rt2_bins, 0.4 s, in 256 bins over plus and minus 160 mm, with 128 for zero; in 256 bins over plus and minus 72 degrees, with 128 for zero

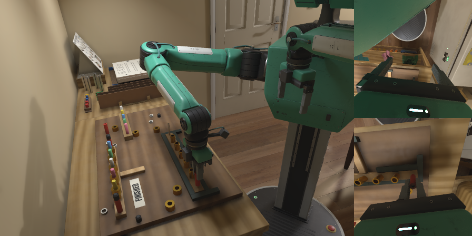R 524 -237 104, 0 0 -100, 52 86 0, 17. L 247 -37 294, -1 0 -100, 67 74 -1, 110. Base. Camera 1042 103 678, -68 -54 -50, -58 81 -8

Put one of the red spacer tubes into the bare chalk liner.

0 128 128 117 128 128 128 224 128 128 128 128 128 128 0 128 128 128
